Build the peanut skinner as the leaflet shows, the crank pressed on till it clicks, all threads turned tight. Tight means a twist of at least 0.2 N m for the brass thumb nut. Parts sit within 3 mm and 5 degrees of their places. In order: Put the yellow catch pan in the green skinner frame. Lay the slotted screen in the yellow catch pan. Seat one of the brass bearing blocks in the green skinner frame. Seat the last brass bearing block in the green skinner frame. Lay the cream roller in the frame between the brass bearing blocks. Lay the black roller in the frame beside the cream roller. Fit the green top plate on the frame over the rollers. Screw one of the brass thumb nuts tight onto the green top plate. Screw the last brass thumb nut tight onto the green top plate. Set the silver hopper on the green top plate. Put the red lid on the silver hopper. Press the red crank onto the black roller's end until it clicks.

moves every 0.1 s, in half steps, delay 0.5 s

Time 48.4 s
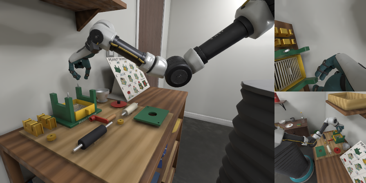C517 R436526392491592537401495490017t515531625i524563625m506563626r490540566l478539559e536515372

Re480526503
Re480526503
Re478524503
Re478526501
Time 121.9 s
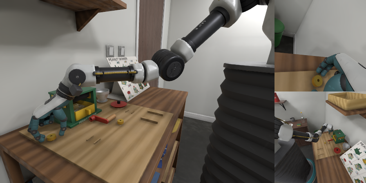C517 R427567343500600500412500452040t515520624i524575625m506574625r490540566l478539559e526509370

hold
Ri500496500m500496500
Rt500503500i500496500m500496500
Rt500503500i500496500m500496500
Ri500496500m500496500
Rt500503500i500496500m500496500
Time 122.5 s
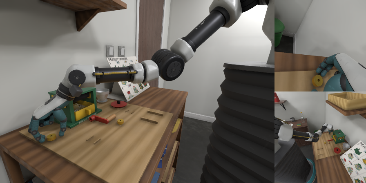C517 R427567343500600500412500452036t515522624i524573625m506573625r490540566l478539559e526509369

Rt500503500i500496500m500496500
Rt500503500i500495500m500496500
Rt500503500i500495500m500495500
Rt500501500i500499500m500499500
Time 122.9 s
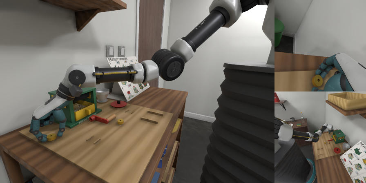C517 R427567343500600500412500452027t515525624i524568625m506567625r490540566l478539559e526509369

Rt500507498i499498499m500498499r500500499
Rt501515496i499495498m500496497r500500497l501500497
Rt502518495i499493498m499493497
R504494499t502516496r500500497
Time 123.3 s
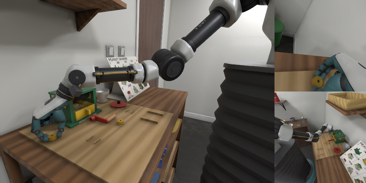C517 R427567343500600500412500452021t515527624i524563626m506563625r490540566l478539559e526509369

R504490499i499491497m499492497r500500497l501501497
R504484499r500500497
R502474500m500492497r500500497
R504462501500496500500r500500497l500500498
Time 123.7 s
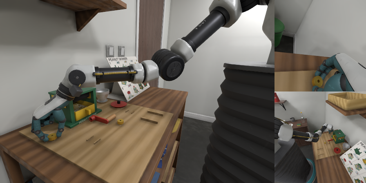C517 R427567343500600500412500452019t515529624i524563625m507563625r490540564l479539558e526509369

R504448501500488500500
R505436505500480500500t502516495r500501497l500500498
R504424507500472500500
R505418513500462500500
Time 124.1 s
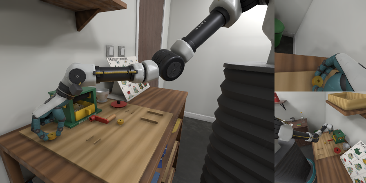C517 R427566343500600500412500452018t515530624i524563625m506562625r490540561l479540554e526509370

R506414523500454500500r499501499l500501499
R508418533500448500500
R511424545500446500500
R514432554500444500500r500501499l500501500
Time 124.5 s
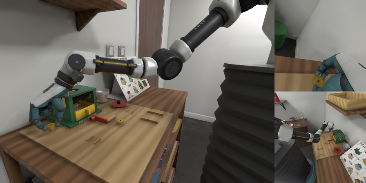C517 R427556343500600500417500444018t515529624i524562625m506562625r491541558l479540552e525508373

R515448562500446498500
R516462564500450498500
R515476560500458498500
R513486550500466500500
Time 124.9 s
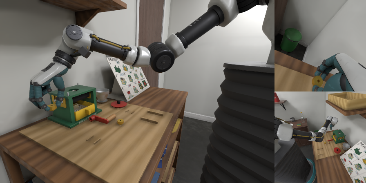C517 R428540348499600501440500420018t515530624i524562625m506562625r490542557l479541551e520502381

R511494534500476500500
R509498520500484500500
R509498510500492498500
hold
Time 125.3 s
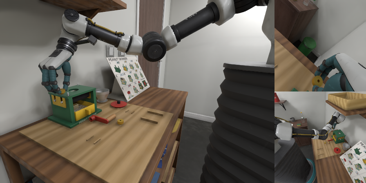C517 R431531361499600501472500404018t515530624i524562625m506562625r490542556l478542551e514492389

hold
R504496499
hold
hold
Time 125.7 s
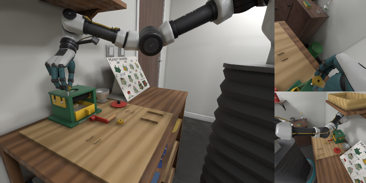C517 R432531367499600500488500401018t515530624i524562625m506562625r490542556l478542551e511487390

R504498499500500502500
R504500499
R503502497500500502500
R503504497499500504500
R503504497
R504504499
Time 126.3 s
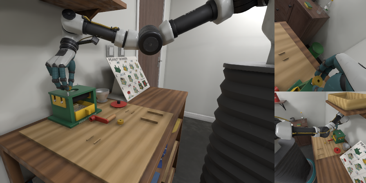C517 R432531368500600500488500401018t515530624i524562625m506562625r490542556l478542551e511486390

R504502499
R504504499
R504504499
R504504499500502500500
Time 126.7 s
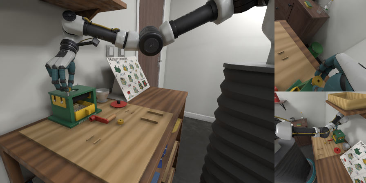C517 R431532367498600500488500401018t515530624i524562625m506562625r490542556l478542551e511487390

R506502499500508500500
R506500499500518500500
R504498499500528500500
R504498499500536500500
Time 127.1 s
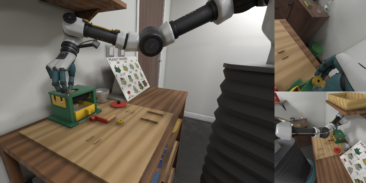C517 R431534367498600500488499401018t515530624i524562625m506562625r490542556l478542551e512487390

R504498499500538500500
R504498499500538502500t504516495i498491497m500494498
R504498499500532502500
R504496499500524500500
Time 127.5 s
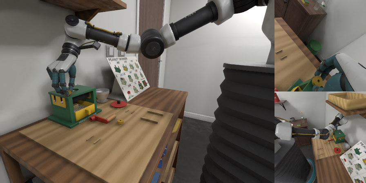C517 R431535367498600500480499402018t515529624i524562625m506562625r490542556l478542551e513490391

hold
R504498499500504500500
hold
hold
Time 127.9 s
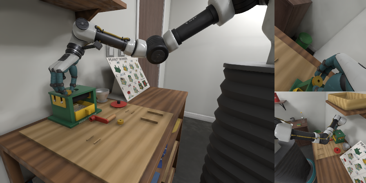C517 R431535367498600501456499410017t515530624i524562625m506562625r490542556l478542551e519495398

R504496501500498498500t502512497i498493498m500495498
R504496501500496498500t501504499i499498499m500498499
R503498497501490498500t500499500i500501500m500501500
R500500492502488500500t500497500i501503500m500503500
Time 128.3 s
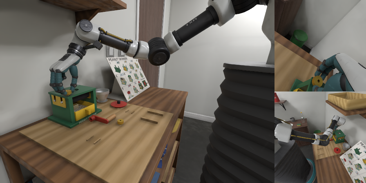C517 R431535367498600500449499414018t515530624i524562625m506562625r490542556l478542551e521497400

R498500484500492500500t500495500i500504500m500505500
R496496483t500494500i500507500m500508500r500500503l500499501
R497494486t500496500r500499504l501498505
Rr500498507l500499504
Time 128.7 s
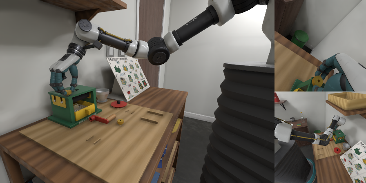C517 R432535367499600500450500413019t515529624i524563625m506563625r490542556l478542551e521497400

Rr500499504l500499503
Rt501504499r500501503l500500502
Rr500500502
R507496494t501505499r500500502l500500502
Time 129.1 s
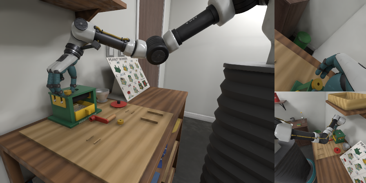C517 R431535365499600501454500411034t515520625i524569625m506569625r490542558l478541552e519496396

R515498486t501506500
R517498477t501507500r500500502l500500502
R511496468t501508500r500499501
R496496468t501509499r500499501l501500501
R481496474t500510499
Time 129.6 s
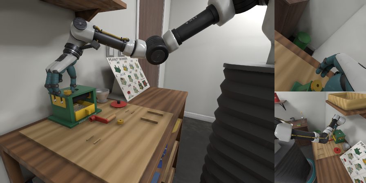C517 R430535365499600500454500411039t515517624i524571625m506571625r490542563l478540557e518496395

R472496488l501499501
R469496501t496507499
R474498519t494503499
R481498530t493498500
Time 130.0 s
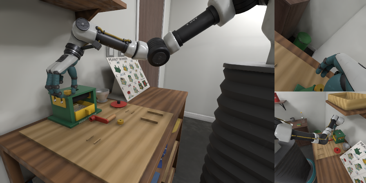C517 R433536362499600501454500411039t516517625i524571625m506571625r490541566l478540559e520498395

R497498536t493494501
R515498533t495491501
R529498524t498490501
R535498508t501489502
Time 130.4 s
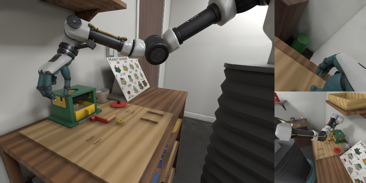C517 R428535358499600500454500411028t520528624i524571625m506571625r490540566l479539560e516495388

R535496493t504491502
R533498484t506495501
R523498476t507499500
R509498469t505503500
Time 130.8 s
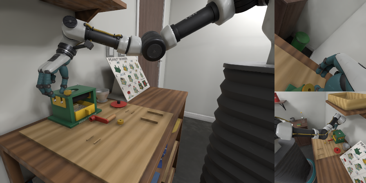C517 R425535364499600500454500411026t511530623i524571625m506571625r490540566l479539560e514492389

R495496470t503504500
R481496480t501505500
R474496494t499506500
R470496505t496505499
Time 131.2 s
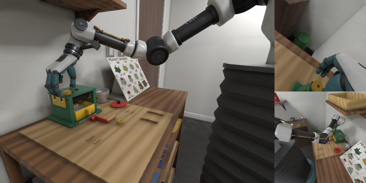C517 R431536364499600501454500411040t511516625i524571625m506571625r490540566l479539560e519497396

R473496517t492506499
R479498530
R493500539t487497501
R512500538t489491501
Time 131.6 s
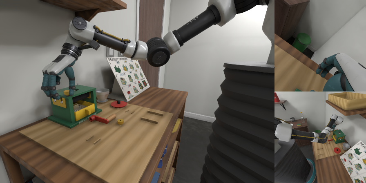C517 R431536359499600500454500411039t520518625i524571625m506571625r490540566l479539560e518497391

R528500530t492488502
R536498512t498488502
R535496493t501492501
R531496482t505499500
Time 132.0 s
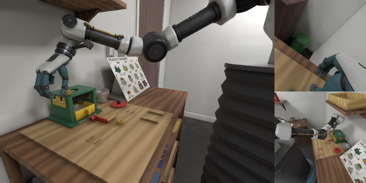C517 R426535359499600500454500411025t521531623i524571625m506571625r490540566l479539560e514492386

R521498476t506502500
R509496469t507505500
R495496470t505507499
R480496476t503509499
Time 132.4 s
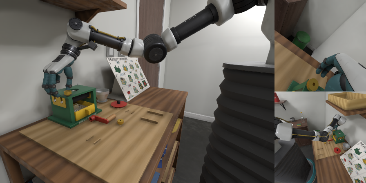C517 R428536366499600500454500411035t509521624i524571625m506571625r490540566l479539560e517495394

R471496491t500508499
R470496503t497506499
R474496519t493505500
R481496530t491500500
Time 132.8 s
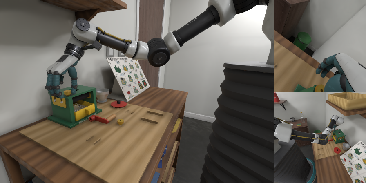C517 R433536361499600501454500411040t514516625i524571625m506571625r490540566l479539560e520498395

R495498536t491496501
R513498536t492491501
R527500526t495489502
R535500510t499488502
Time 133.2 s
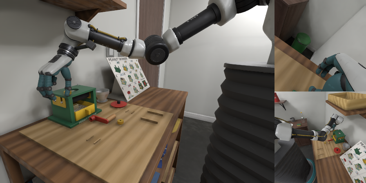C517 R428536358500600500454500411030t523526624i524571625m506571625r490540566l479539560e516495388

R536498495t503491501
R533496484t505495501
R523496476t506499500
R509496469t505502500
